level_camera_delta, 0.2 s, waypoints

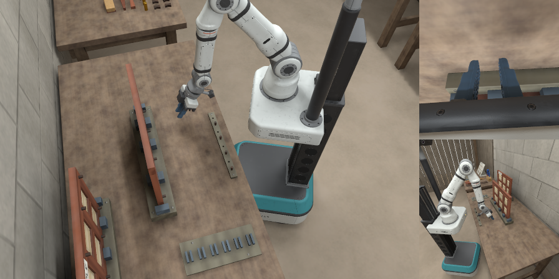R -139 1263 1014, -46 88 -11, 28 2 -96, 24. Base. Camera 1334, 0 82 57, 100 0 0

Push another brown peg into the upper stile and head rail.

R539499493507500476500
